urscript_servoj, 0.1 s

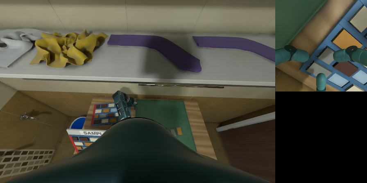R joints -22 13 83 -38 -100 -87, 445 80 51, -1 3 -100, -23 97 4, 47, tips 0 -32 136, 27 16 137, -28 16 136. Torso joints 779. Base. Head 0 57. Camera 100 0 861, 54 0 -84, 0 -100 0
servoj([-0.3821, 0.2344, 1.4495, -0.6668, -1.7520, -1.5192])
rq_move(174)
set_thumb([0.000, -0.032, 0.136])
set_index([0.027, 0.016, 0.137])
set_middle([-0.028, 0.016, 0.136])
set_torso([0.779])
set_base([0.000, 0.000, 0.0000])
set_head([0.0011, 0.9998])

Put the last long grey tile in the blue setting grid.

servoj([-0.2926, 0.1691, 1.5368, -0.6747, -1.8211, -1.4778])
set_thumb([0.000, -0.032, 0.137])
set_middle([-0.027, 0.016, 0.137])
set_base([0.000, 0.000, -0.0003])
set_head([0.0038, 0.9999])
